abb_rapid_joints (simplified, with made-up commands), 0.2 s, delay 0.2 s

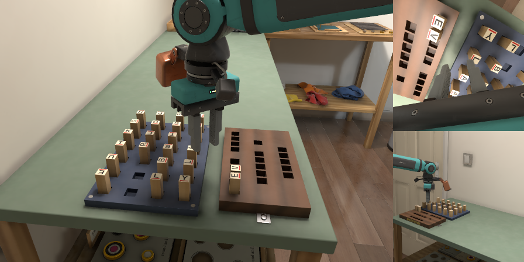R joints -31 14 90 0 77 33, 691 371 81, 0 0 -100, 5 100 0, 30. Camera 299 655 371, 72 -49 -49, -56 -83 1
MoveAbsJ [-30.5,13.8,89.6,-0.1,76.8,33.2], v10, fine, tool0;
g_MoveTo 29.8;

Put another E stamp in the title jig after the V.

MoveAbsJ [-30.0,21.6,79.2,0.1,79.0,-16.3], v300, fine, tool0;
